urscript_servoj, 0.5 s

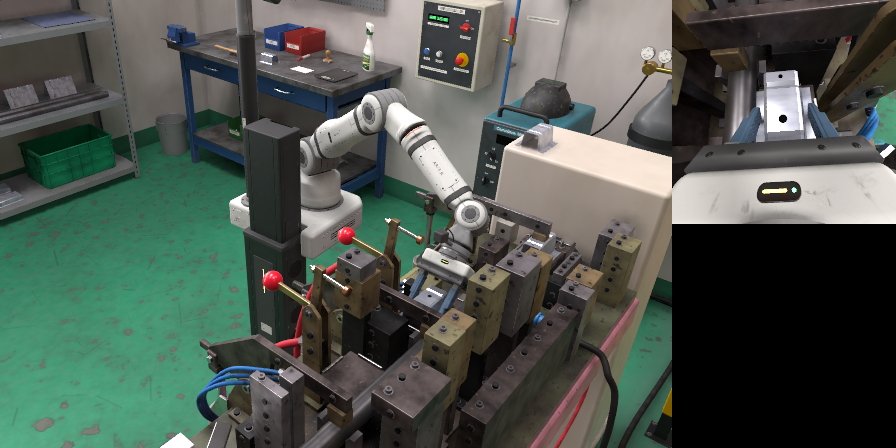R joints 111 47 71 -52 59 -79, -331 -610 1114, -71 5 -71, 7 100 0, 67. Torso joints 602. Base. Camera -1278 -1061 1933, 69 51 -51, 60 -80 2
servoj([1.9306, 0.8282, 1.2396, -0.9143, 1.0294, -1.3861])
rq_move(100)
set_torso([0.602])
set_base([0.000, 0.000, 0.0000])

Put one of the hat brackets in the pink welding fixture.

servoj([1.9129, 0.7939, 1.2353, -0.8944, 1.0646, -1.4097])
rq_move(98)
set_base([0.000, 0.000, 0.0006])
